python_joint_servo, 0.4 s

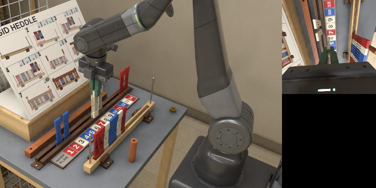R joints -10 32 92 0 57 -79, 523 19 160, 0 0 -100, -100 1 0, 7. Torso joints 503. Base. Camera -11 744 801, 36 -73 -58, -86 -50 9
arm.servo_j([-0.183, 0.558, 1.597, -0.002, 0.988, -1.377])
arm.gripper.move(0.007)
torso.move(0.503)
base.move(0.000, 0.000, 0.000)

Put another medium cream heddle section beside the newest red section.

arm.servo_j([-0.151, 0.417, 1.827, -0.002, 0.898, -1.410])
arm.gripper.move(0.000)
